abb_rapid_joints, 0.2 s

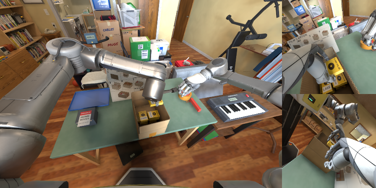R joints 53 71 -62 82 -38 77 79, 555 -275 1032, -3 30 -95, -30 91 30, 10, tips 16 37 134, 25 63 135, 6 64 135, -11 64 131. L joints 94 28 -82 112 -126 86 -56, 514 -92 1024, 5 -25 -97, -98 -22 0, 34, tips 13 -15 134, 17 -82 136, 7 -48 67, -11 -46 60. Torso joints 766. Base. Head 0 46. Camera 137 -4 1466, 70 0 -72, 0 -100 0
T_ROB_R: MoveAbsJ [53.5,71.0,-62.2,82.4,-38.4,76.8,79.5], vmax, fine, tool0;
T_ROB_R: g_MoveTo 10.0;
T_ROB_R: Set_thumb [16.4,37.5,134.4];
T_ROB_R: Set_index [24.8,63.5,135.4];
T_ROB_R: Set_middle [6.3,63.8,135.2];
T_ROB_R: Set_ring [-11.3,64.4,131.5];
T_ROB_L: MoveAbsJ [93.5,27.5,-81.6,111.5,-126.4,86.2,-55.7], vmax, fine, tool0;
T_ROB_L: g_MoveTo 33.9;
T_ROB_L: Set_thumb [12.7,-15.0,134.0];
T_ROB_L: Set_index [16.6,-81.9,135.6];
T_ROB_L: Set_middle [6.7,-48.3,67.5];
T_ROB_L: Set_ring [-10.8,-46.2,60.1];
Set_torso [766.1];
Set_base [0.0,0.0,0.0];
Set_head [-0.1,45.7];

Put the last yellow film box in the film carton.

T_ROB_R: MoveAbsJ [53.4,71.0,-62.2,82.4,-38.4,76.9,79.4], vmax, fine, tool0;
T_ROB_R: g_MoveTo 10.3;
T_ROB_R: Set_thumb [16.1,37.5,134.3];
T_ROB_R: Set_index [24.8,63.4,135.4];
T_ROB_R: Set_middle [6.3,64.4,135.6];
T_ROB_R: Set_ring [-11.4,64.5,131.5];
T_ROB_L: MoveAbsJ [89.2,25.0,-85.5,110.1,-132.5,84.4,-53.2], vmax, fine, tool0;
T_ROB_L: g_MoveTo 19.0;
T_ROB_L: Set_thumb [14.2,-29.5,132.9];
T_ROB_L: Set_index [17.5,-67.1,133.4];
T_ROB_L: Set_middle [6.7,-48.3,67.4];
T_ROB_L: Set_ring [-10.8,-46.3,60.0];
